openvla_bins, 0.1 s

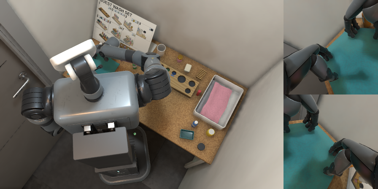R -278 -245 1570, 0 37 93, -93 -33 13, 54, tips 17 11 124, 27 82 125, 6 82 125, -16 82 121. L -363 -124 1521, 0 37 93, 73 64 -25, 55, tips 17 -11 124, 27 -82 125, 6 -82 124, -16 -83 121. Base. Camera 1408, 0 -36 -93

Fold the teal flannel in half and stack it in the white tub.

128 129 129 128 128 128 144 128 128 128 128 128 128 128 128 128 128 128 128 128 129 130 128 128 128 146 128 128 128 128 128 128 128 128 128 128 128 128 128 128 128
